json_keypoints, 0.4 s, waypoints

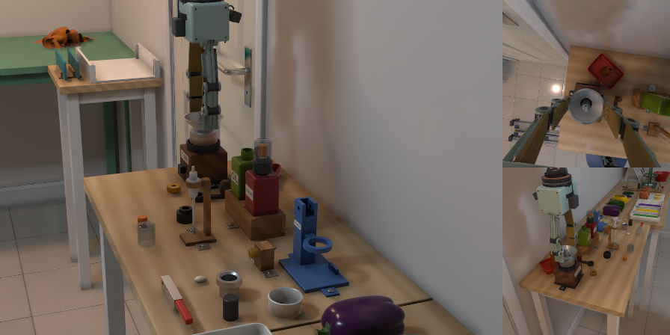R 805 358 149, 0 0 -100, 0 -100 0, 86. Camera 334 -1184 629, 33 88 -35, 94 -35 1
{"arm": {"points": [804.8, 357.8, 269.0, 804.9, 410.6, 148.9, 804.8, 304.5, 149.1]}}

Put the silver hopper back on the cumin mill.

{"arm": {"points": [804.5, 357.7, 255.0, 804.9, 408.1, 134.9, 804.8, 307.0, 135.0]}}
